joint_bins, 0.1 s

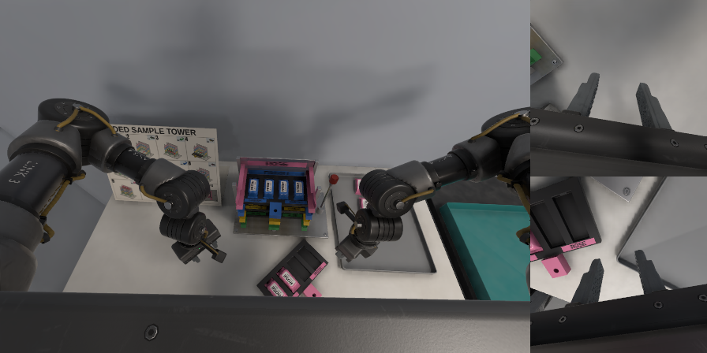R joints 78 33 -125 131 -62 -35 -39, 313 -235 111, 3 2 -100, 65 -76 0, 43. L joints 76 21 -121 130 -70 -33 60, 299 179 113, 0 0 -100, -69 73 0, 51. Torso joints 938. Base. Head 1 56. Camera 121 0 772, 56 1 -83, 2 -100 0

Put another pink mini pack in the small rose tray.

130 137 130 113 132 139 129 100 128 128 128 128 128 128 128 117 128 128 128 128 128 128
